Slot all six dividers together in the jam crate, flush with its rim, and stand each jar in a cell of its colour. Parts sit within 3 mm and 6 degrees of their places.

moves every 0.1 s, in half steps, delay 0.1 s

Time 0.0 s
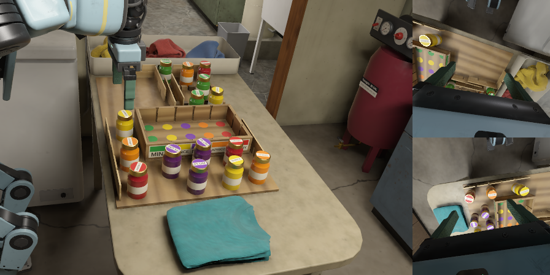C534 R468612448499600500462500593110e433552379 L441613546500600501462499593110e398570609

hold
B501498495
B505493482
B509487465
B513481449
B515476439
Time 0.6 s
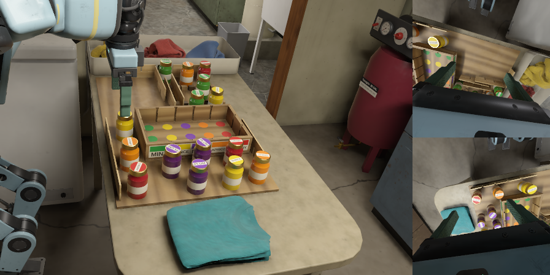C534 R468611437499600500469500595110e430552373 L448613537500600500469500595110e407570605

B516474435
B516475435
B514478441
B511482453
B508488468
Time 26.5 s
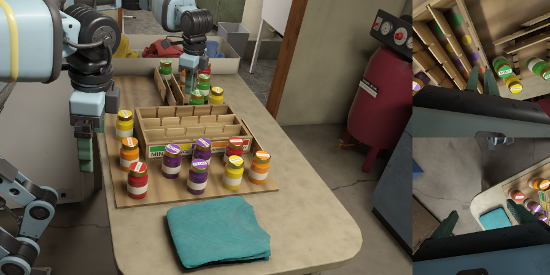C534 R464612395499600500496500600110e408552342 L507644525502600501536498593014e453589581

L487498558501538502500
L485498556501538502500
L487500555500536500500
L488500557500536500500
L488500557503536501500e470496531
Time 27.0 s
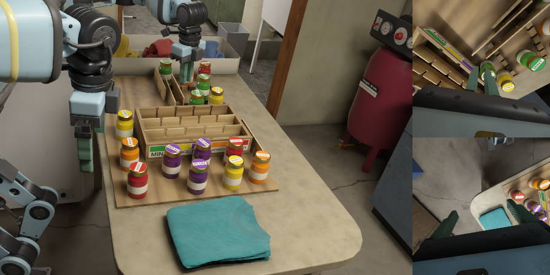C534 R464612395499600500496500600110e408552342 L503644540502600500566499575014e444590592

L485502556503536501500
L485504556501538502500
L485508556501538502500
L487508555500536500500
L488512552500532500500
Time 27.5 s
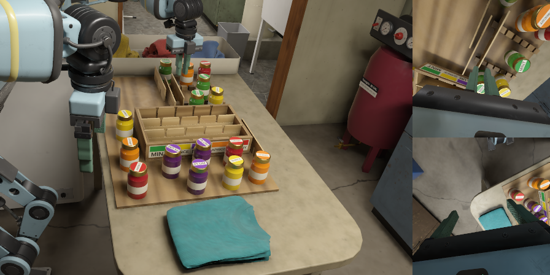C534 R464612395499600500496500600110e408551342 L499644556501600501588499548014e435591600

L491518539500524500500
L496520524501516502500
L497514511501508502500
hold
hold
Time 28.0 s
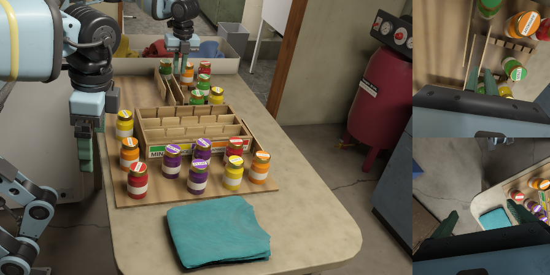C534 R464612395499600500496500600110e408551342 L497648564500600501595500530014e430593604

hold
L502520499
L502540499500502500500
L501554502
L501560502
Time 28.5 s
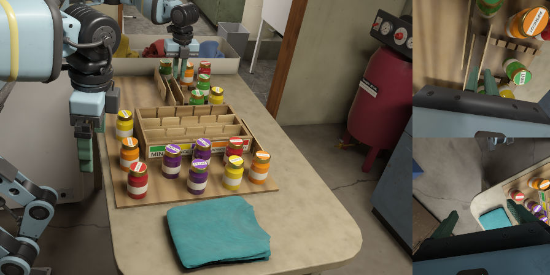C534 R464612395499600500496500600110e408551342 L497653564500600501596500529014e431595604

L500558500
L500552500
L500538500
L500526500
L500512500
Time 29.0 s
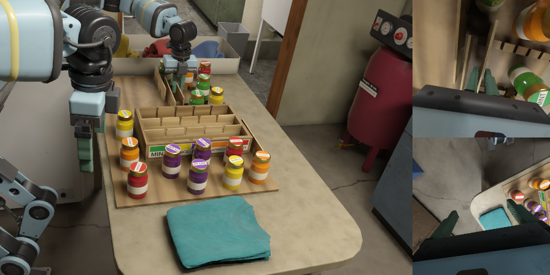C534 R464612395499600500496500600110e408551342 L497668565500600501596500529014e431601603

hold
hold
L500500500500500500486
hold
hold
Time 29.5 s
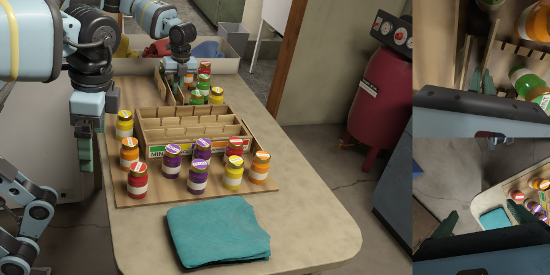C534 R464612395499600500496500600110e408551342 L497669565500600501596500529006e431601603

hold
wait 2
L500480500
L501458497e498478504
L502434492e502472499
L506418482e505470497
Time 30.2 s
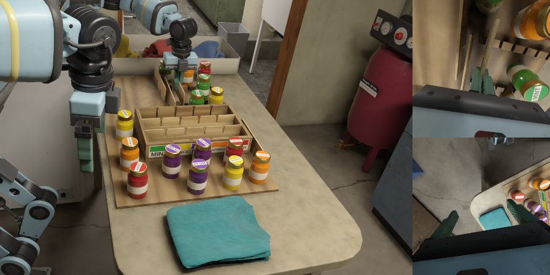C534 R464612395499600500496500600110e408552342 L497664565500600501596500529003e431599603

L514414463e523466481
L519430443e536474471
L531442422e551472454
L529472411499500503500e556488446
L537478404e556488439
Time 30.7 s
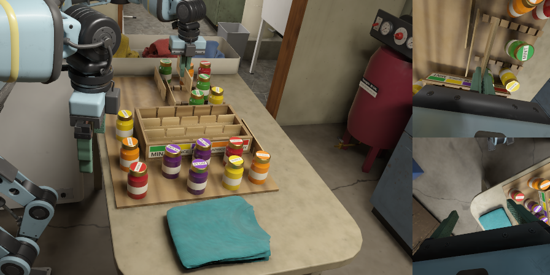C534 R464612395499600500496500600110e408551342 L502644550500600501596500529003e439592597

L533496402e558494431
L534496403
L535502401
L536506402
L535510405499498498500
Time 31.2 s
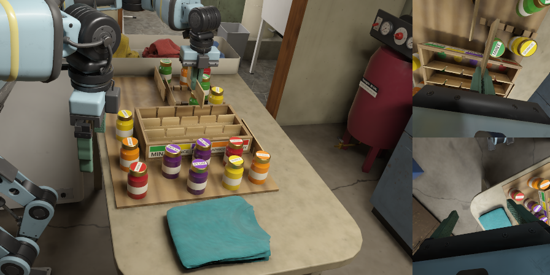C534 R464612395499600500496500600110e408551342 L511642526499600501596500529003e454590578

L530520415e534506422
L526532428e524512433
L516534454e516516454
L507534481e506514482
L502522496
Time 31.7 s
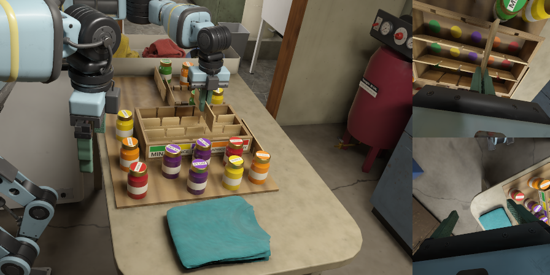C534 R464612395499600500496500600110e408551342 L519649505500600500595500530003e463593559

hold
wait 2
L498502501
L498506501503502501500
L499510503
L500510500
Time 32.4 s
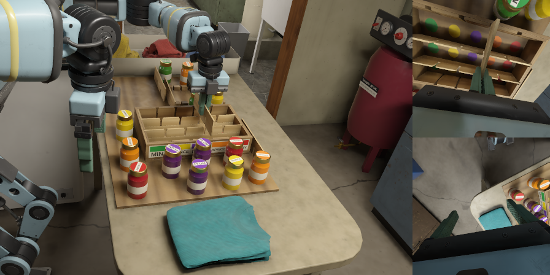C534 R464612395499600500496500600110e408551342 L519652505500600501596500529003e463594558

L500512500
L500510500
L500508500
hold
hold
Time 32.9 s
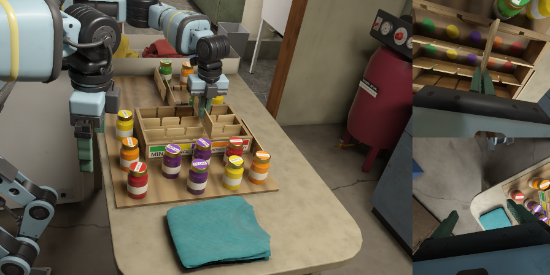C534 R464612395499600500496500600110e408551342 L519654505500600501596500529003e463595558

L500516500500500500500
L500528500
L500534500
L500534500
L500534500
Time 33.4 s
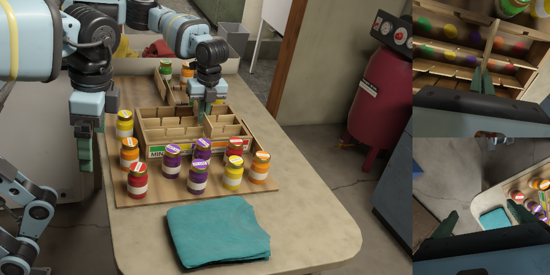C534 R464612395499600500496500600110e408551342 L519658505500600501596499529003e463598558

L498534501
L500530500
L500528500
L500522500
L500514500
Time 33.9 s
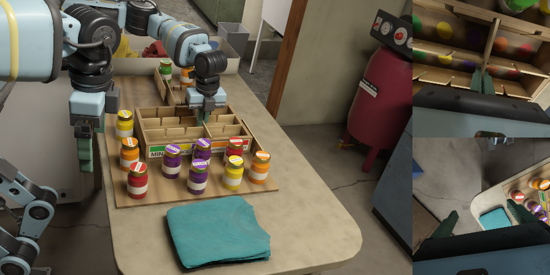C534 R464612395499600500496500600110e408551342 L519666505500600501596499529003e463602557

L500508500
L500508500500500500521
hold
hold
hold
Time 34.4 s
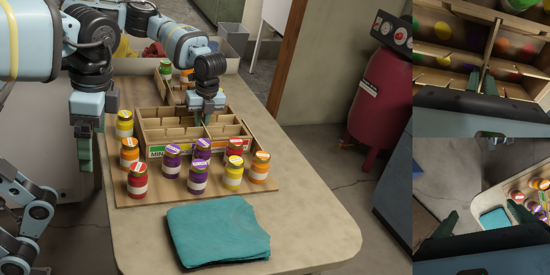C534 R464612395499600500496500600110e408551342 L519668505500600501596500529019e463603557

L499498498
hold
hold
hold
L500480500
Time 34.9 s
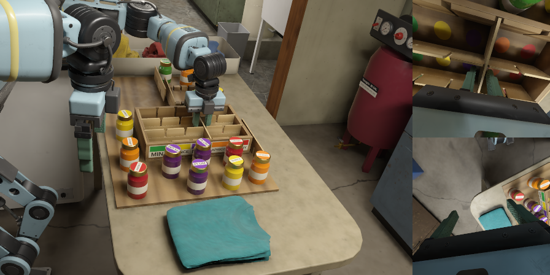C534 R464612395499600500496500600110e408551342 L519668505500600501596500529024e463603557

L500460500e499474506
L499442503e502464503
L497436507
L486438523
L474450545500500500490
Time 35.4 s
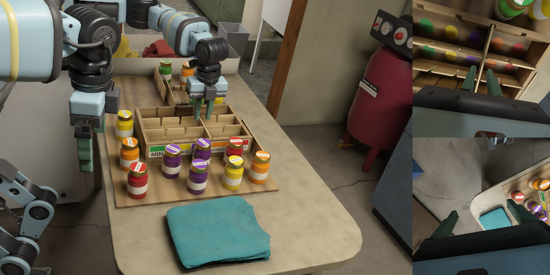C534 R464612395499600500496500600110e408551342 L518655506500600501596499529024e463596559

L464464567
L457476579
L451488584e453490588
L450492586498502501500e450490583
L451496587e445494579
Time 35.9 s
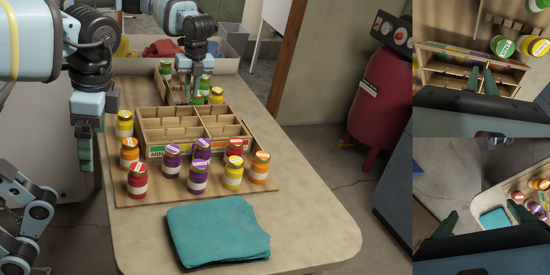C534 R464612395499600500496500600110e408551342 L507647525501600501596499529014e454592578

L452500586501502502500
L453502583501502502500
L457504574
L468508555
L480512536
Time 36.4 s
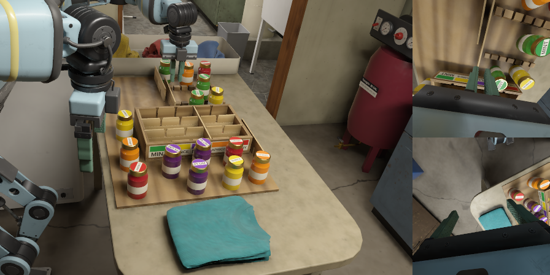C534 R464612395499600500496500600110e408551342 L495647546500600500596500528014e438592598

L492508517
hold
L500500500
hold
L500502500
L500518500500502500500
L499538498
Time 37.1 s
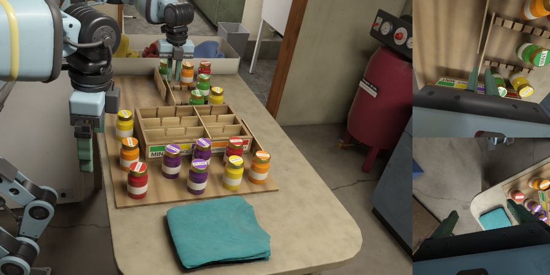C534 R464612395499600500496500600110e408551342 L492649550500600501596500528014e434593601

L499554498
L500560500e502518499
L501558502e500516500
L500552500e500518500
L499540498e498514501
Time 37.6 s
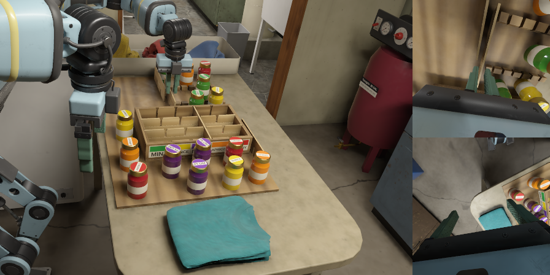C534 R464612395499600500496500600110e408551342 L492662550500600501596500527014e435598601

L500524500
L500510500
hold
hold
L500500500499502498486
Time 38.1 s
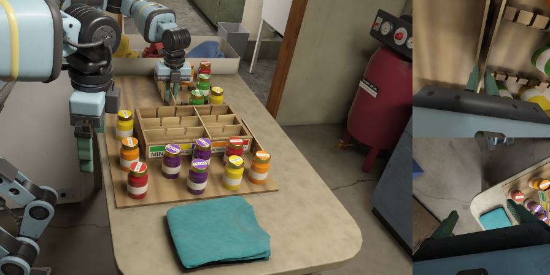C534 R464612395499600500496500600110e408551342 L492668550500600501596500527014e435600600

hold
L500500500498500501500
hold
hold
hold
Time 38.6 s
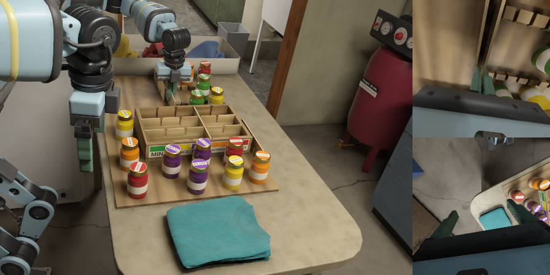C534 R464612395499600500496500600110e408551342 L492668550500600500597500526003e435600601

L500480500
L501458497
L503432489
L507418477
L513422449
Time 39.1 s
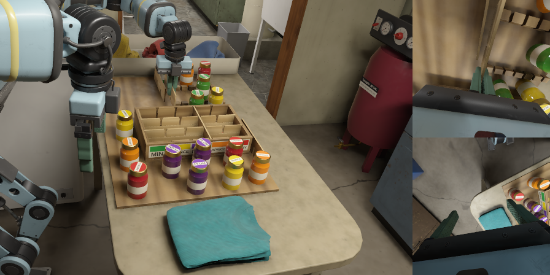C534 R464612395499600500496500600110e408551342 L492660549500600499597500526003e435598601

L517438426502498499500e550468452
L522458411e557474441
L524474403500498500500e558480434
L525488397
L526496394500498500500
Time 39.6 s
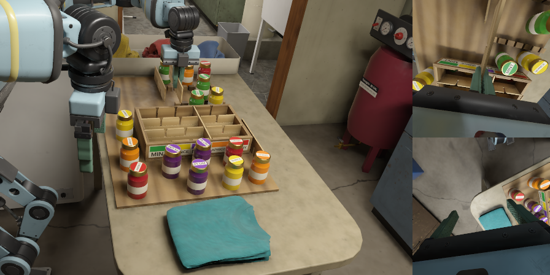C534 R464612395499600500496500600110e408551342 L497646532500600500596499527003e447591588

L524502395
L524506398500498500500
L523514408e535500420
L520520422499498498500
L513526449
